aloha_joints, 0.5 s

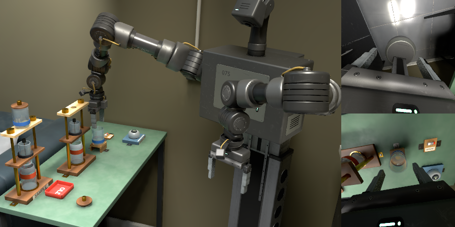R joints 122 41 120 104 35 13 6, 248 -679 145, 0 0 -100, -87 -49 0, 76. L joints 109 18 -105 136 -71 7 -153, 364 130 234, 0 0 -100, 0 -100 0, 110. Torso joints 751. Base. Camera 1233 664 853, -69 -62 -37, -68 73 3
[1.906, 0.311, -1.826, 2.377, -1.239, 0.115, -2.666, 1.00, 2.137, 0.717, 2.088, 1.810, 0.610, 0.224, 0.111, 0.69, 0.751, 0.000, 0.000, 0.000]

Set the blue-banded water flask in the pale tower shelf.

[1.907, 0.313, -1.825, 2.379, -1.238, 0.116, -2.667, 1.00, 1.999, 0.801, 2.254, 1.729, 0.551, 0.160, 0.128, 0.69, 0.751, 0.000, 0.000, 0.000]
